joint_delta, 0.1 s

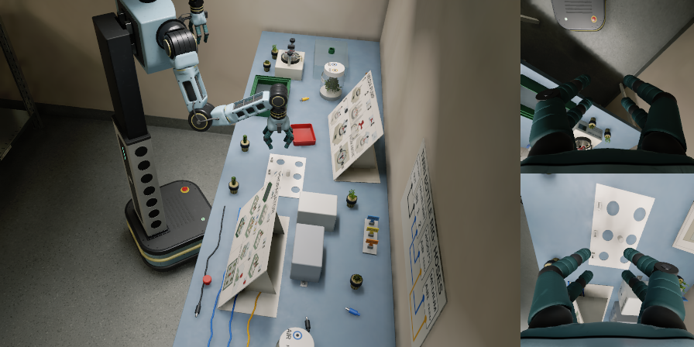R joints -1 20 41 107 -162 116 174, 328 -515 179, 4 -3 -100, 89 -45 5, 43, tips 19 -29 131, 19 30 131, -19 30 131, -19 -30 131. L joints 91 74 -105 135 80 -80 -28, 342 241 241, 0 0 -100, 0 100 0, 43, tips 19 29 131, 19 -29 131, -19 -30 131, -19 30 131. Torso joints 888. Base. Camera -447 -1676 1425, 36 60 -71, 87 -49 2

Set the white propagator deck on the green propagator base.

R498499502502501501499499t500500500i500500500r500500500 L500502500503499500501501t500500500i500500500m500500500r500501500 B539510477
